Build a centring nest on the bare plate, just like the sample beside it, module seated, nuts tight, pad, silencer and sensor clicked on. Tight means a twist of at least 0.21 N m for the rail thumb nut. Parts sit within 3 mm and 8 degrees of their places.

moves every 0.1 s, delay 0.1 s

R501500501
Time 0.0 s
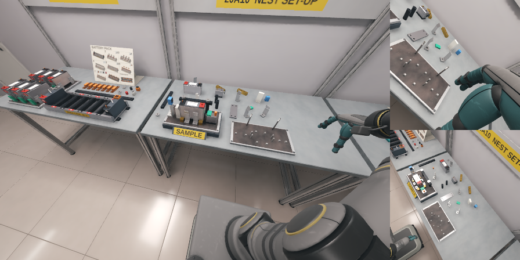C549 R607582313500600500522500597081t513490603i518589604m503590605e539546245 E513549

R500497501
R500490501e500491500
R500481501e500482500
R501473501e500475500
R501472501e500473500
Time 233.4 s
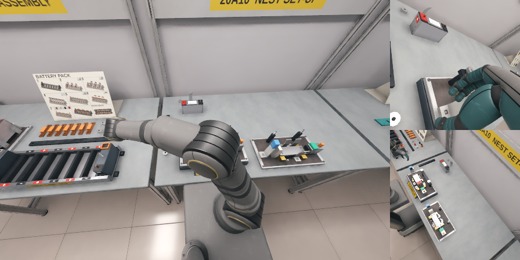C553 R460625332504600503569495572037t513515604i518564606m503564605e509552278 E494553

R499510518500475501500
R499510519500475501500
R499510519500475501500
R499510519500475501500
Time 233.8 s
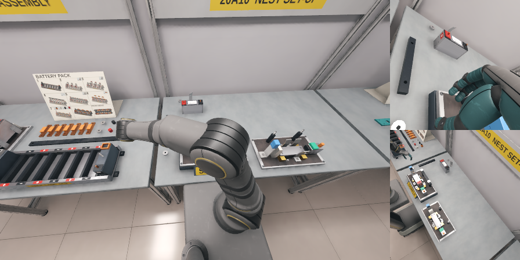C553 R460628338503600503545496589037t513515604i518564606m503564605e513551278 E494553

R499510518500475501500
R499511518500476500500
R499511518500476500500
R499511519500475500500
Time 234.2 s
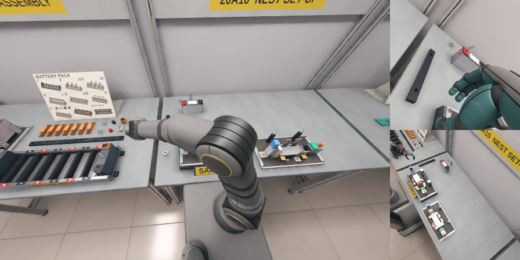C553 R459632344502600504519496598037t513515604i518564606m503564605e515550279 E494553

R499511519499475501500
R500511519499475501500
R499511519499475501500
R499511519500475501500
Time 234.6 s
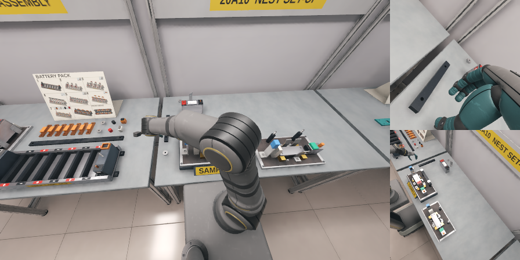C553 R458636350500600503490497599037t513515604i518564606m503564605e517550281 E494553

R499512518500475501500
R499512518500476500500
R499512519500476500500
R499512519500475500500
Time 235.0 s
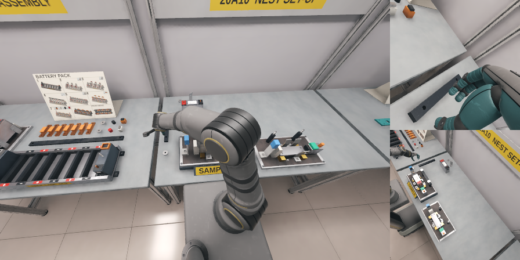C553 R457640356500600502463498593037t513515604i518564606m503564605e517551286 E494553

R499513519499475500500
R499512519499475501500
R499512519499475501500
R499512519500475501500
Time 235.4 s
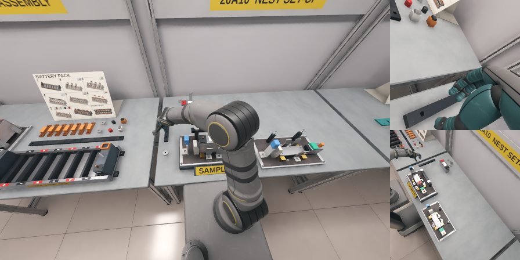C553 R457644362500600501438499579037t513515604i518564606m503564605e522555297 E494553

R499512519500475501500
R498512519500475501500
R498512520500475501500
R499512520500475500500
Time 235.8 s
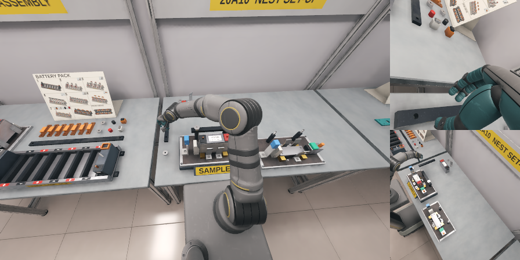C553 R455649368499600501419499558037t513515604i518564606m503564605e532565311 E494553

R499513519500475500500
R500514519500475500500
R499514519500475501500
R499515519500476500500
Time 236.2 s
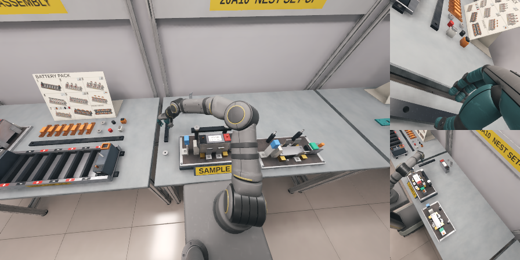C553 R455653374500600500405500532037t513515604i518564606m503564605e538580322 E494553

R499516518500476500500
R498517517500477500500
R499517516500478500500
R499516513500481500500
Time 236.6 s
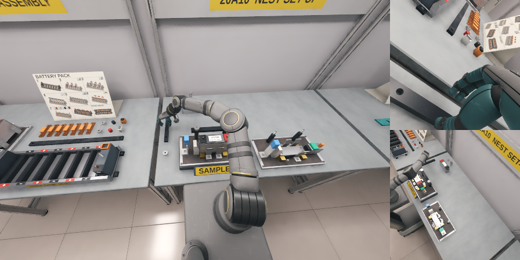C553 R454659380500600500400500506037t513515604i518564606m503564605e535595328 E494553

R500514510500485500500
hold
R501505503
hold
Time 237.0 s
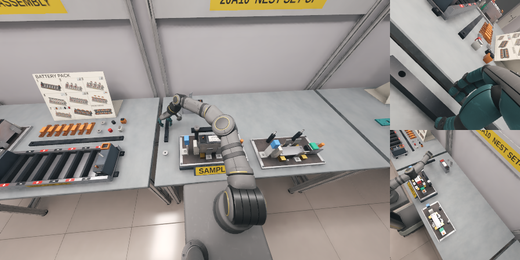C553 R454662383500600500400500493037t513515604i518564606m503564605e530602329 E494553

R501500500
hold
hold
R500505501
R500511501501499500500
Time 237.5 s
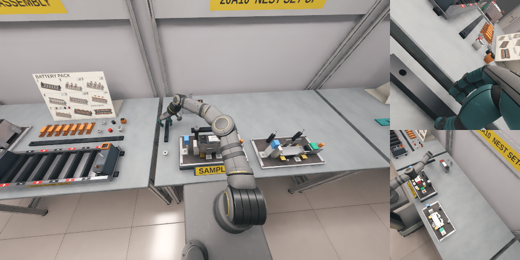C553 R454663383500600500400500493037t513515604i518564606m503564605e530602329 E494553

R500516501
R500516500
R500511500
R500506500
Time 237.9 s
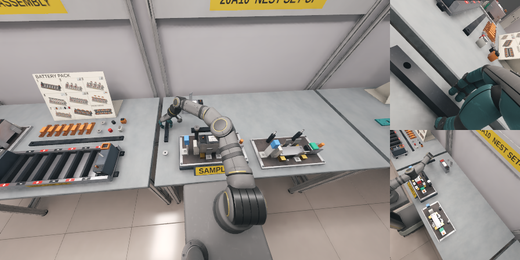C553 R454668383500600501400500492037t513515604i518564606m503564605e529605329 E494553

hold
hold
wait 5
R500498499
hold
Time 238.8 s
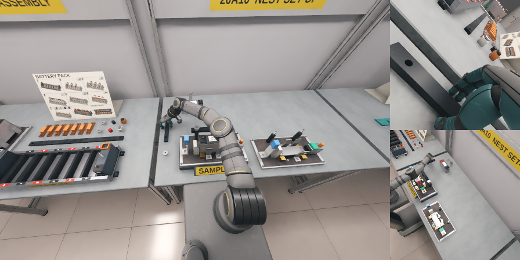C553 R453668383500600501400500492037t513515604i518564606m503564605e529605329 E494553

hold
R501500500
hold
Rt500503500i500496500m500498500
Rt500505500i500494500m500495500
